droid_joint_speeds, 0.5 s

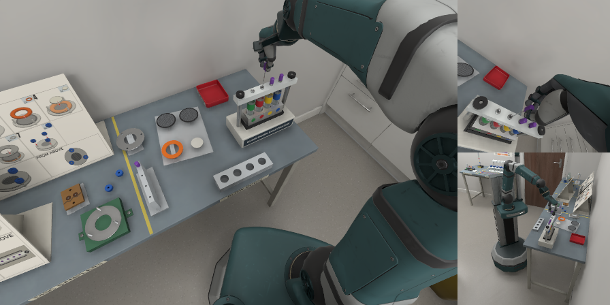R joints -22 5 101 34 -7, 558 216 1078, 8 -4 -100, 89 46 5, 5, tips 14 36 124, 24 56 126, 7 56 125. Torso joints 525. Base. Camera 7 190 1462, 51 13 -85, 25 -97 0

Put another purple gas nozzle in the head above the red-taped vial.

[0.00, 0.01, 0.06, -0.09, 0.00, 1.00, 0.000, 0.000, 0.000, 0.000, 0.000, 0.000, 0.000, 0.000, 0.000, 0.000, 0.000, 0.000, 0.000]
